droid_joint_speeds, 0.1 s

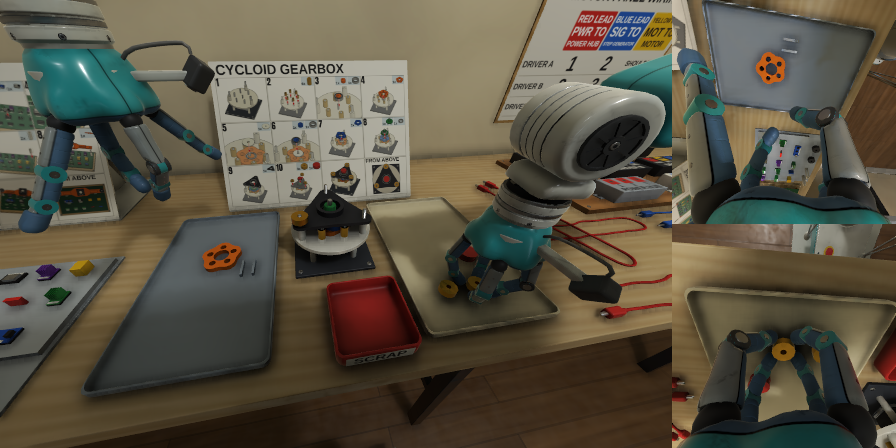R joints 59 62 -87 124 63 -69 31, 325 -252 16, 0 0 -100, 67 74 0, 25, tips 0 -19 123, 19 0 123, 0 20 123, -20 0 123. L joints 76 48 -72 107 -94 87 -54, 427 156 160, 0 0 -100, -61 -79 0, 22, tips 0 18 123, 92 0 112, 0 -18 123, -91 0 113. Torso joints 461. Base. Head -10 38. Camera 162 -15 286, 77 -14 -62, -18 -98 0

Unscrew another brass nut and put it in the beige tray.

[0.00, 0.00, 0.00, 0.00, 0.00, 0.00, 0.00, 0.73, 0.000, 0.000, 0.000, 0.000, 0.000, 0.000, 0.000, -0.010, 0.000, 0.010, 0.000, 0.000, 0.00, 0.00, 0.00, 0.00, 0.00, 0.00, 0.00, 0.83, 0.000, 0.000, 0.000, 0.000, 0.000, 0.000, 0.000, 0.000, 0.000, 0.000, 0.000, 0.000, 0.000, 0.000, 0.000, 0.00, 0.00, 0.00]
